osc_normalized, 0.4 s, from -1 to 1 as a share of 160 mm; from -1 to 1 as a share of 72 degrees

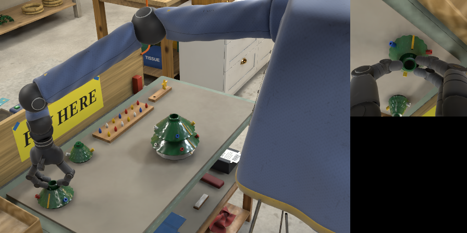R 840 191 72, 1 1 -100, 87 49 2, 25, tips 0 -24 158, 15 24 160, -15 23 160. Base. Camera -152 899 1070, 46 -70 -54, -85 -53 -3

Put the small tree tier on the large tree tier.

[0.001, -0.003, 0.065, 0.000, 0.000, 0.000, 0.86, 0.000, -0.018, 0.016, 0.000, 0.010, 0.014, 0.000, 0.008, 0.010, 0.000, 0.000, 0.000]
